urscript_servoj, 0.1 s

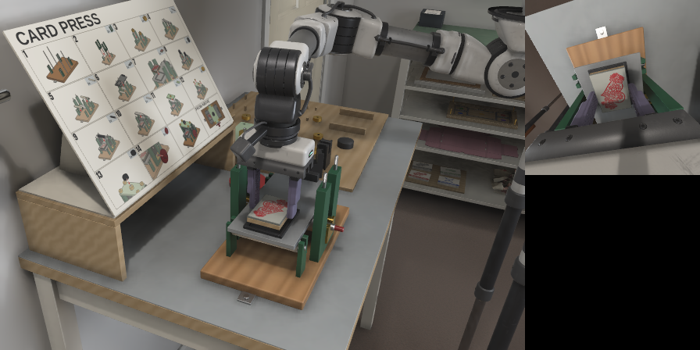R joints -8 98 -89 89 -82 91 9, 577 448 118, 0 0 -100, 100 -3 0, 55. Torso joints 618. Base. Camera 357 1095 550, 30 -82 -48, -93 -37 4
servoj([-0.1448, 1.7117, -1.5566, 1.5489, -1.4281, 1.5861, 0.1516])
rq_move(127)
set_torso([0.618])
set_base([0.000, 0.000, 0.0000])

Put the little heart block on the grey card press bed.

servoj([-0.1442, 1.7030, -1.5648, 1.5525, -1.4330, 1.5798, 0.1532])
rq_move(158)
set_base([0.000, 0.000, -0.0001])
